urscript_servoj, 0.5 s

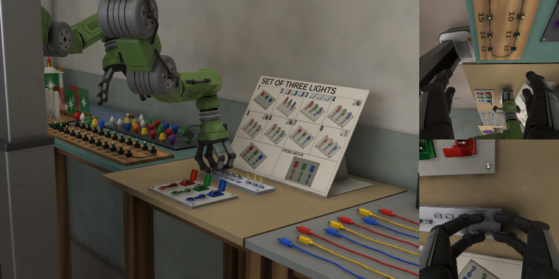R joints -23 8 15 63 136 107 84, 476 -77 14, 2 -17 -99, 8 98 -17, 13, tips 18 -15 131, 18 15 131, -18 15 131, -18 -15 131. L joints 25 -29 75 59 133 156 -93, 401 261 201, -6 -37 -93, 99 -14 0, 126, tips 18 74 147, 18 -74 147, -18 -74 147, -18 74 147. Torso joints 843. Base. Camera -715 -1334 489, 66 72 -21, 73 -68 0
servoj([-0.3937, 0.1389, 0.2545, 1.1006, 2.3818, 1.8706, 1.4587]) # right
rq_move(228) # right
set_thumb([0.018, -0.015, 0.131]) # right
set_index([0.018, 0.015, 0.131]) # right
set_middle([-0.018, 0.015, 0.131]) # right
set_ring([-0.018, -0.015, 0.131]) # right
servoj([0.4351, -0.5140, 1.3140, 1.0301, 2.3222, 2.7240, -1.6211]) # left
rq_move(0) # left
set_thumb([0.018, 0.074, 0.147]) # left
set_index([0.018, -0.074, 0.147]) # left
set_middle([-0.018, -0.074, 0.147]) # left
set_ring([-0.018, 0.074, 0.147]) # left
set_torso([0.843])
set_base([0.000, 0.000, 0.0000])

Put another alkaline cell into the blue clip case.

servoj([-0.3906, 0.1391, 0.2523, 1.1009, 2.3869, 1.8613, 1.4603]) # right
set_thumb([0.018, -0.014, 0.131]) # right
set_index([0.018, 0.014, 0.131]) # right
servoj([0.4351, -0.5135, 1.3139, 1.0292, 2.3221, 2.7242, -1.6213]) # left
set_base([0.000, 0.000, 0.0001])
